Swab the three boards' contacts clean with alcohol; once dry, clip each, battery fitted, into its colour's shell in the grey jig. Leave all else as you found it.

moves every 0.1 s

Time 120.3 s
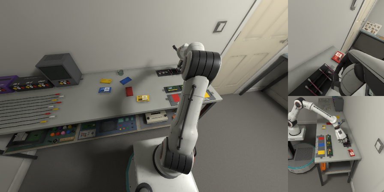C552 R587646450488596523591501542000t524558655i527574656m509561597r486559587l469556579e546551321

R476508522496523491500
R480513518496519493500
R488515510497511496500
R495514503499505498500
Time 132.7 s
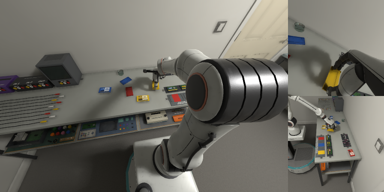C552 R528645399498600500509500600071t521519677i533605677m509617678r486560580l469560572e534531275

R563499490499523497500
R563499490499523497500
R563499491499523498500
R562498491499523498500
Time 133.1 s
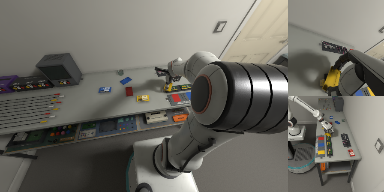C552 R554645394498600500542501591071t521519677i533605677m509617678r486560580l469560572e535531272

R562499491499523498500
R562498491499523498500
R562499490499523498500
R563499490499524498500
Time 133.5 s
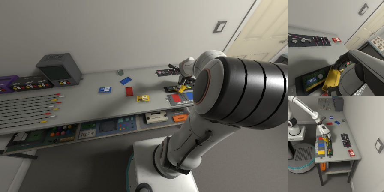C552 R581645390497600500570502571071t521519677i533605677m509617678r486560580l469560572e537531275

R563499491499524497500
R563499491499524497500
R564499491499524498500
R563499491499523498500
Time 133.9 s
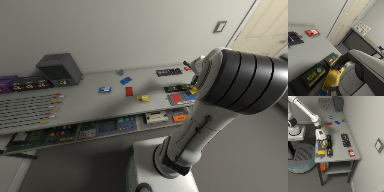C552 R607645386497600500590502543071t521519677i533605677m509617678r486560580l469560572e542533283

R555501492499520498500
R546504493500517498500
R531508495500512498500
R517510498499507498500
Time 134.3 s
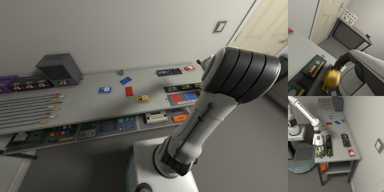C552 R626647383497600501598502519071t521519677i533605677m509617678r486560580l469560572e549536291

R507507500
R502502500
hold
hold
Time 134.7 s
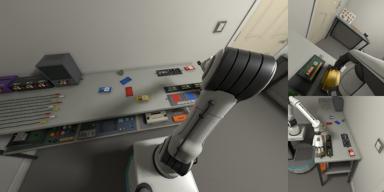C552 R628649383499600500599501517071t521519677i533605677m509617678r486560580l469560572e550537293

hold
hold
hold
R498500499
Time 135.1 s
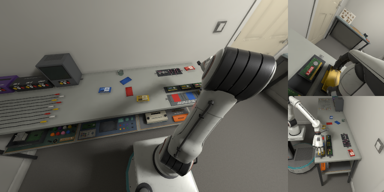C552 R628649383499600500599501517071t521519677i533605677m509617678r486560580l469560572e550537293

hold
R499499500
hold
hold
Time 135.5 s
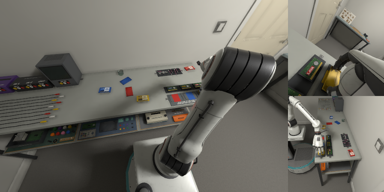C552 R628649383499600500599501517071t521519677i533605677m509617678r486560580l469560572e550537293

R499501499498500497500
R498502499497501495500
R498504499
R499505499
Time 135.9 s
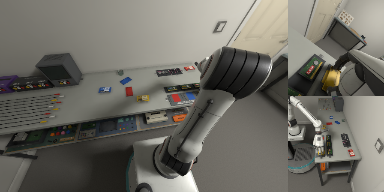C552 R628650383504600497599497516071t521519677i533605677m509617678r486560580l469560572e550537294

R499503499
R498501499
R499500499499500502500
R501501500499500504500
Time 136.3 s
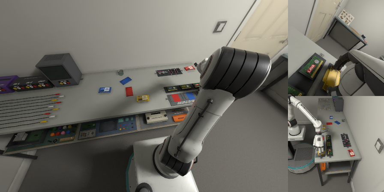C552 R627651382502600497599498516071t521519677i533605677m509617678r486560580l469560572e550537295

R501500501
R500500501501500501500
R500500499504500501500
R500501497507500501500
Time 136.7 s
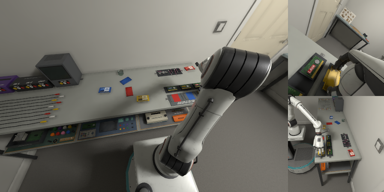C552 R628652383499600498599501516071t521519677i533605677m509617678r486560580l469560572e551538295

R500500497
R500501498
R500501499
hold
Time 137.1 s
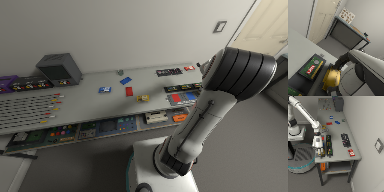C552 R628652383499600503599500516071t521519677i533605677m509617678r486560580l469560572e550537293

hold
R499500499t501509499i500503501m499493499r500501501l501499501
R499498499t500497500i501513501m500503500r500499502l501498505
R498492499t500484500i501524501m500514500r500498507l501497509
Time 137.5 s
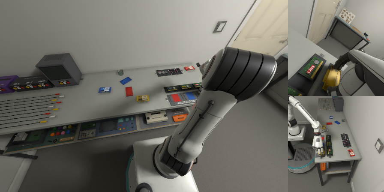C552 R628652382499600503599500516072t521519677i533607678m509617678r486561580l469559573e550537293

R493485500501498501500t500479500i500523500m500517500r500497512l501497509
R477483501501494500500i500517500m500513500
R459485501500489500500r500499506l501499504
R445491501500484499500i500502500
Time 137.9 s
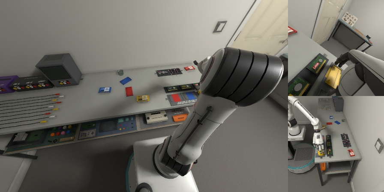C552 R618646383499600503597500525114t521499677i534635678m509634678r486557593l470556583e545534287

R440496501500482500500
R436499501500482500500
R435500502500482500500
R436500502499481501500
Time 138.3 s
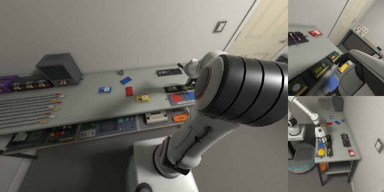C552 R591645384501600503587498550115t521498677i533635678m509635678r486557594l470555585e537531275

R437500502499481502500
R436500502500481502500
R435500502500481501500
R436500503500481501500
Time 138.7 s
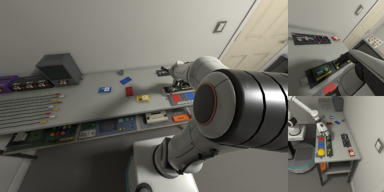C552 R564645384501600502570498572115t521498677i533635678m509635678r486557594l470555585e534531266

R436500503500482501500
R436500502499482501500
R437500502499481502500
R437500503500481502500
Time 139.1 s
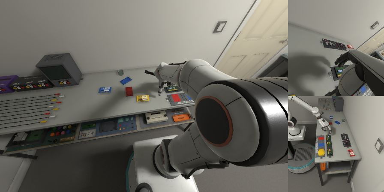C552 R537645385501600502548498588115t521498677i533635678m509635678r486557594l470555585e534531263

R436500503500481502500
R436500503499481501500
R436500503499482501500
R435500502500481502500
